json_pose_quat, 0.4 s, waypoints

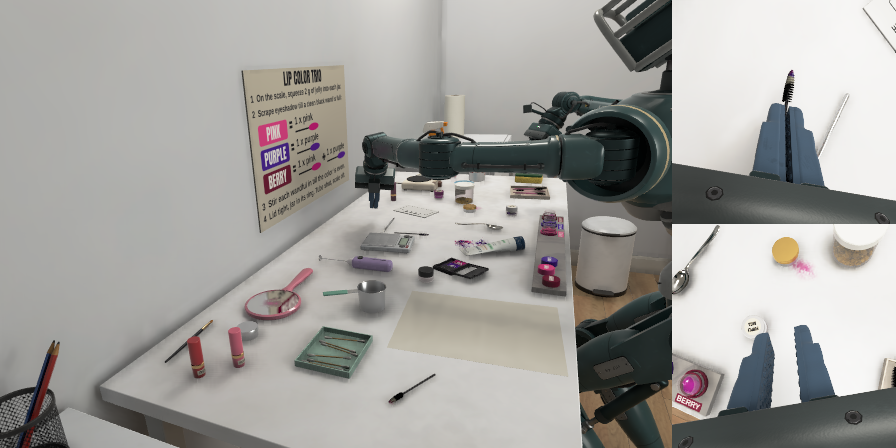R 430 -178 152, 32 51 -80, 82 -57 -3, 18. L 676 225 62, 33 -26 -91, -74 -66 -8, 2. Base. Camera -275 1166 458, 73 -60 -32, -65 -76 -5
{"right": {"position": [0.430, -0.178, 0.152], "rotation": [0.159, -0.842, -0.436, -0.273], "gripper": 0.018}, "left": {"position": [0.676, 0.225, 0.062], "rotation": [0.048, 0.888, -0.408, 0.208], "gripper": 0.002}, "base": [0.000, 0.000, 0.000]}

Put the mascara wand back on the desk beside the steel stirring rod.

{"right": {"position": [0.426, -0.210, 0.143], "rotation": [0.121, -0.881, -0.368, -0.272]}, "left": {"position": [0.696, 0.238, 0.027], "rotation": [0.063, 0.930, -0.290, 0.216], "gripper": 0.000}}
